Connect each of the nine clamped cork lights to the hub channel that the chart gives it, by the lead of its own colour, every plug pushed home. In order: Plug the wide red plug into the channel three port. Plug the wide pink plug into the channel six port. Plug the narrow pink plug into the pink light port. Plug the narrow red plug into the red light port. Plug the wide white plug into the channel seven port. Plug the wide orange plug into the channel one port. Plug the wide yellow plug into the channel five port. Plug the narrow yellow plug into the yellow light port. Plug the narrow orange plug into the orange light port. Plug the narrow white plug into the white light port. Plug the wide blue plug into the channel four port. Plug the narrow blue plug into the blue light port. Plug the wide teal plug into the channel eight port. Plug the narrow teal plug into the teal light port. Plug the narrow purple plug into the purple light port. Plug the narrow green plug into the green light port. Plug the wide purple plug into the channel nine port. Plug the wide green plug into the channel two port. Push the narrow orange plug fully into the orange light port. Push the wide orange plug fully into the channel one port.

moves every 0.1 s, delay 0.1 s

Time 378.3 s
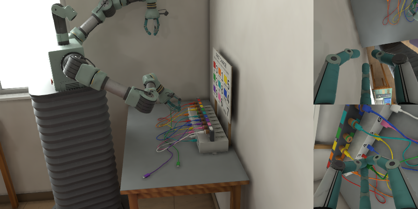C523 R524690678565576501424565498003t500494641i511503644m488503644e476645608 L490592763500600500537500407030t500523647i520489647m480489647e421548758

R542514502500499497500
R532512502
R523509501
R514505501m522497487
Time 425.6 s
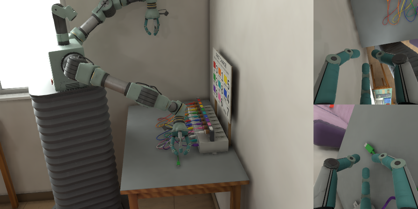C523 R515713597497564424502576564030t500477647i520512647m480512647e478635597 L490592763500600500537500407030t500523647i520489647m480489647e421548758

R488508480
R492512480500500500500
R495515481
R497516487
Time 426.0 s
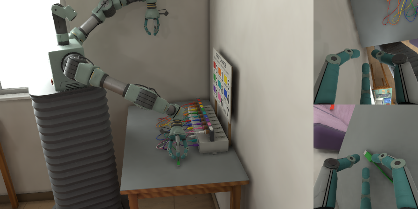C523 R513716591497564423503577564030t500477647i520512647m480512647e476637593 L490592763500600500537500407030t500523647i520489647m480489647e421548758

R498516493
R499511499
R498508500t500503500i497500500m503500500
Rt500504499i494501499m504501499
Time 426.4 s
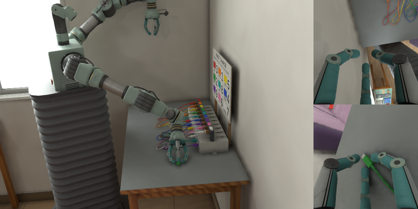C523 R513720589497564423503577564027t500477647i520507646m481507646e476639594 L490592763500600500537500407030t500523647i520489647m480489647e421548758

Rt500508496i489499496m510499496
Rt500512494i484496493m516496493
Rt500507497i490499497m510499497
R498501499t500506498i489499496m511499496
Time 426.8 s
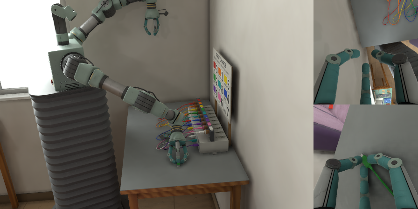C523 R513721589497564423503577564011t500488642i514502643m486502643e475640594 L490592763500600500537500407030t500523647i520489647m480489647e421548758

R498501499i488500495m511499496
R498502499t500503499i488500495
R498502499i488500495
Rm512500496
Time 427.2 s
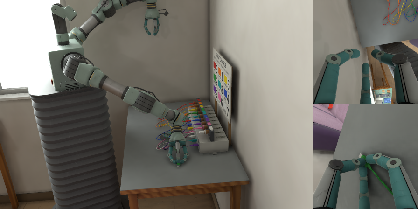C523 R513721589497564423503577564008t500491641i514501643m487501643e475640594 L490592763500600500537500407030t500523647i520489647m480489647e421548758

hold
R498497498
R498493498
R498487498
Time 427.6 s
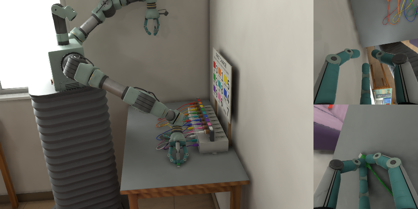C523 R512721589497564423503577564008t500492641i514501643m487501643e475640594 L490592763500600500537500407030t500523647i520489647m480489647e421548758

R499481499
R499477500
R498476501
R498481501
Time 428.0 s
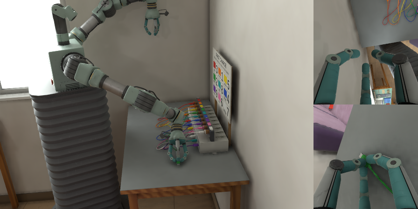C523 R513717588497564423502577564007t500492641i513502643m487502644e476636591 L490592763500600500537500407030t500523647i520489647m480489647e421548758

hold
hold
hold
hold
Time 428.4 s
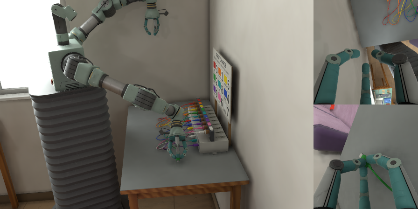C523 R512713588497564423502577564007t500492641i513502643m487502644e476634590 L490592763500600500537500407030t500523647i520489647m480489647e421548758

hold
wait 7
R489498500
R477499500e499496494
R461500501
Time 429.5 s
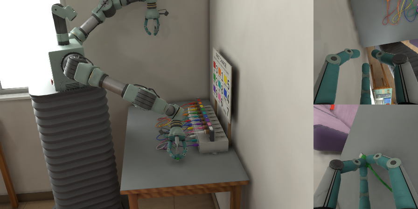C523 R510713589497564423502577564007t500492641i513502643m487502644e476634589 L490592763500600500537500407030t500523647i520489647m480489647e421548758

R448500501
R440501505
R437501508
R438501515
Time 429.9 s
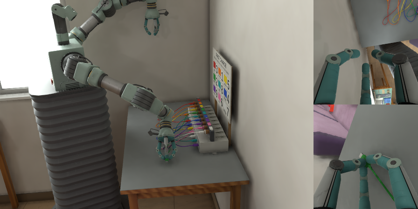C523 R494714590497564424503577564007t500492641i513502643m487502644e475632584 L490592763500600500537500407030t500523647i520489647m480489647e421548758

R439500521
R443500529
R446499535
R451499541501500500500
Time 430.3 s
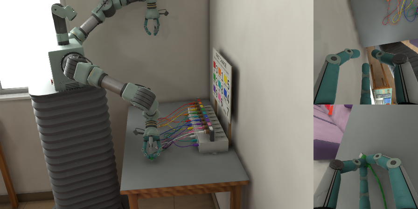C523 R476715598497564423503577564007t500492641i513502643m487502644e476633588 L490592763500600500537500407030t500523647i520489647m480489647e421548758

R455498545502500500500
R460498549504501500500
R465498553505501501500e507509546
R470497556506500501500e505509547
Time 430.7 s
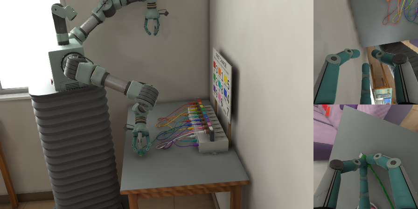C523 R462715615497567426503574567007t500492641i513502643m487502644e480634602 L490592763500600500537500407030t500523647i520489647m480489647e421548758

R474497558506499500500e504508548
R479496560507498500500e503505549
R485495561507497500500e501503549
R490493562507496500500e500501548
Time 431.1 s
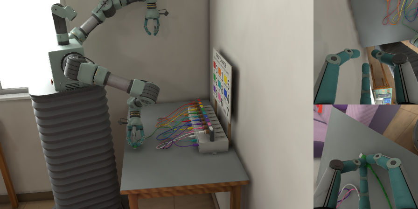C523 R457714632499572430502570572007t500492641i513502643m487502644e481636617 L490592763500600500537500407030t500523647i520489647m480489647e421548758

R494492562507496500500
R497492562507496500500
R500491561507496500500
R502491556506496500500
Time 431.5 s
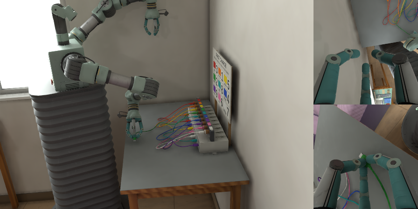C523 R456712654502577436498564577007t500492641i513502643m487502644e480635632 L490592763500600500537500407030t500523647i520489647m480489647e421548758

R503492549505497500500e494498534
R503494537e494500526
R502495527e495501518
R501496515501499500500
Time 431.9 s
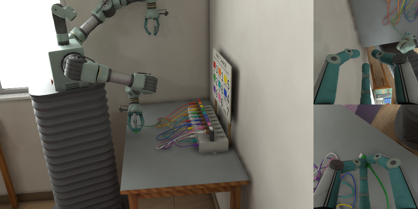C523 R457711665503579439496561579007t500492641i513502643m487502644e479635642 L490592763500600500537500407030t500523647i520489647m480489647e421548758

R500497508
hold
hold
hold
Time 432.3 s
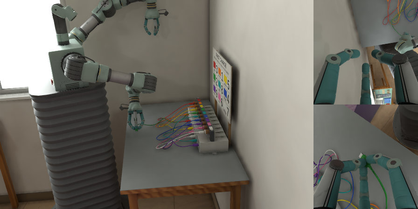C523 R457710667504579439496561579007t500492641i513502643m487502644e478634643 L490592763500600500537500407030t500523647i520489647m480489647e421548758

hold
hold
R500499498
R500500498
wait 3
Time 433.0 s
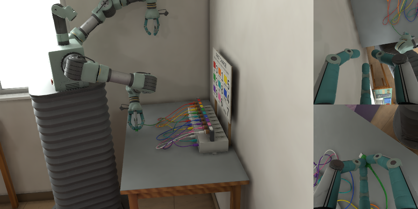C523 R457710667504579439496561579007t500492641i513502643m487502644e479635643 L490592763500600500537500407030t500523647i520489647m480489647e421548758

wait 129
R502496503501498500500
R505492509502495500500
R509487517503490500500
R512483523505485501500
R516479529507478501500
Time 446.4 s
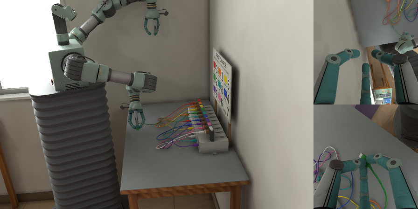C523 R460708670507581441490559580007t500492641i513502643m487502644e479632645 L490592763500600500537500407030t500523647i520489647m480489647e421548758

R519476534508472502500
R523475536508466502500e500496504
R527475537506461502500e499502501
R531476536503459501500e499501502
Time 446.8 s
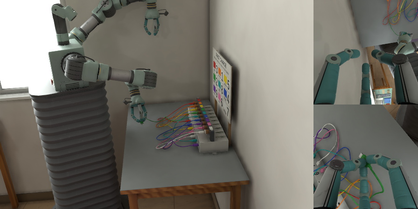C523 R466702681521585453465552578007t500492641i513502643m487502644e479630647 L490592763500600500537500407030t500523647i520489647m480489647e421548758

R533478534500457498500e499500502
R535480530498458495500e500498502
R535483527497458493500e500501498
R535486523496461491500
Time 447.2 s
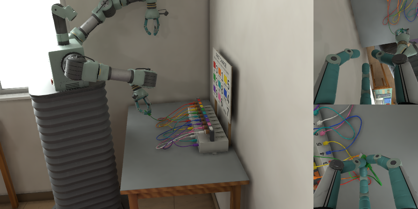C523 R478695692541585467435552555007t500492641i513502643m487502644e479629648 L490592763500600500537500407030t500523647i520489647m480489647e421548758

R533489519496465491500
R531493515497470491500
R528495512498474491500
R527497510498476491500
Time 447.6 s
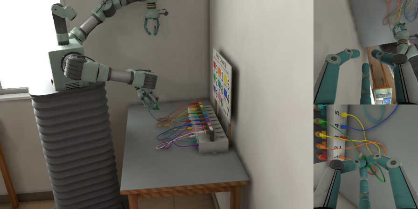C523 R489692699558580482424560526007t500492641i513502643m487502644e479634644 L490592763500600500537500407030t500523647i520489647m480489647e421548758

R527499509499478490500
R529503509499478490500e498518478
R532508508500480489500
R538519507500484487500
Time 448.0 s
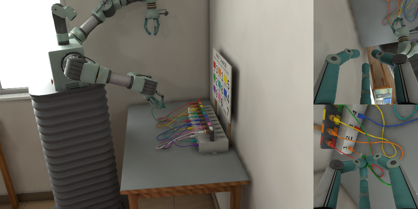C523 R499693703568573496427568506007t500492641i513502643m487502644e478639637 L490592763500600500537500407030t500523647i520489647m480489647e421548758

R543529505501490486500
R543536503
R540539501
R537535499501499497500
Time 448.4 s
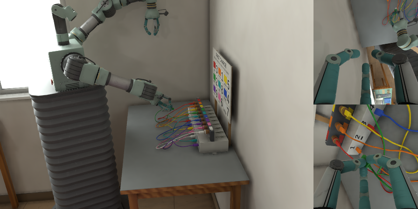C523 R512702704576564504435576499007t500492641i513502643m487502644e477643636 L490592763500600500537500407030t500523647i520489647m480489647e421548758

R533530497
R528523494
R523518493t500502500i486498495m514498494
R517513493
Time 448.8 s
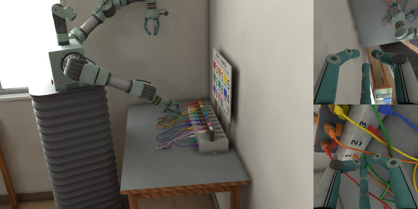C523 R523712703577563505437578499007t500492641i513502643m487502644e476644637 L490592763500600500537500407030t500523647i520489647m480489647e421548758

R512509494t500502500i486498494
Rt500502500i485498494m515498494
R503501497i485497493
Rm516497493
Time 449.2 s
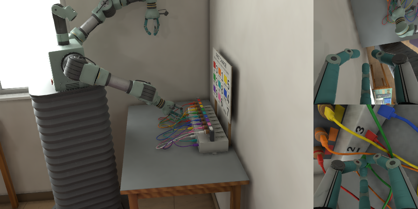C523 R527715702577563505437578499006t500494641i513501644m487502644e476644637 L490592763500600500537500407030t500523647i520489647m480489647e421548758

Rt500502499i484497493
hold
R499499499t500503499
R500499499
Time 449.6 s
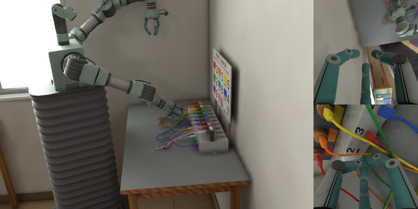C523 R527715702577563505437578499005t500495641i513501645m487501645e476644637 L490592763500600500537500407030t500523647i520489647m480489647e421548758

R503499499500500498500i483497492m517497492
R506498499500500497500
R507498499m517496492
R507498499
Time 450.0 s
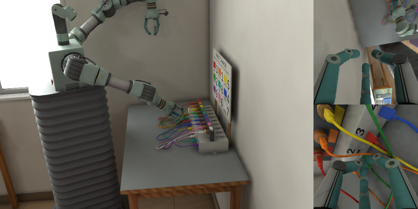C523 R528715702579562505438579499005t500495642i513501645m487501645e475644637 L490592763500600500537500407030t500523647i520489647m480489647e421548758

R505498500
R505498500t500503499
R505498500i483496492
R505498499
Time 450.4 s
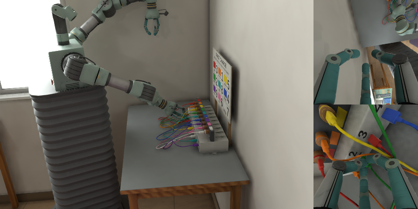C523 R530715702579561505439579499005t500496642i513501645m487501645e476644637 L490592763500600500537500407030t500523647i520489647m480489647e421548758

Rm518496492
hold
Ri482496492
Ri482496491
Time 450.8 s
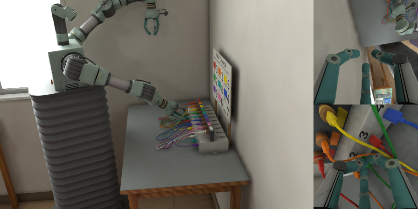C523 R531715702579561505439579499004t500496642i513502645m487502645e476644638 L490592763500600500537500407030t500523647i520489647m480489647e421548758

Rt500503499
Ri482495491m518495491
R503498499t500505498i479494489m521494489
R504498499t500508495i475491485m525491485
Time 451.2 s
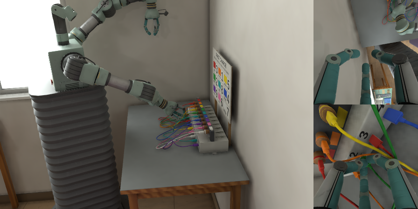C523 R531715702579561505439579499004t500497642i513502645m487502646e476644638 L490592763500600500537500407030t500523647i520489647m480489647e421548758

R506498499m525491484
R507498499t500508494i474491484m526491484
R508499499t500508495
R509499498
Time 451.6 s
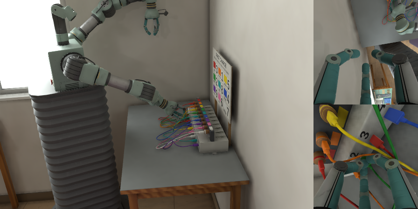C523 R531715702579561505439579499002t500499640i513502645m487501645e476644638 L490592763500600500537500407030t500523647i520489647m480489647e421549758

hold
R507498498t500504497
R506499498
R503499498500500499500
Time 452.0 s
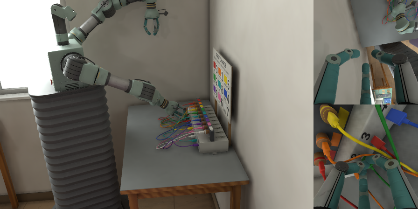C523 R532714702579562505438579499000t500501639i511502645m488499645e476644638 L490592763500600500537500407030t500523647i520489647m480489647e421549758

R499499498i476491485
hold
Rt500504498
hold
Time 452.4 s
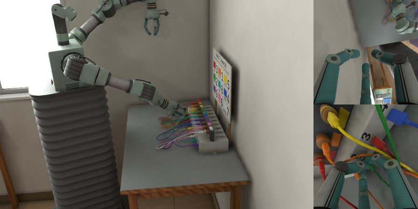C523 R532714702579561505439579499000t500501639i511500645m488498645e476644638 L490592763500600500537500407030t500523647i520489647m480489647e421548758

hold
hold
Ri475492485
Rt500505497
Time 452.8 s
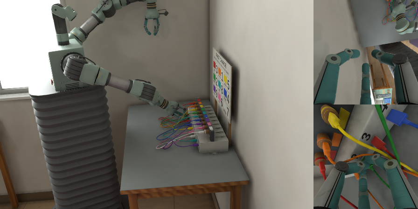C523 R532714702579561505439579499000t500501640i511500645m488498645e476644638 L490592763500600500537500407030t500523647i520489647m480489647e421548758

hold
hold
Ri475492484m526495484
hold
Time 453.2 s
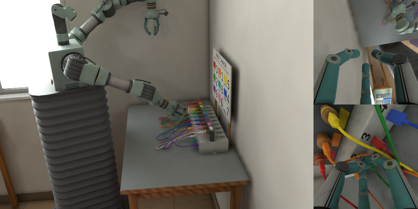C523 R532714702579561505439579499001t500502639i511500645m488497645e476644638 L490592763500600500537500407030t500523647i520489647m480489647e421548758

hold
hold
hold
hold
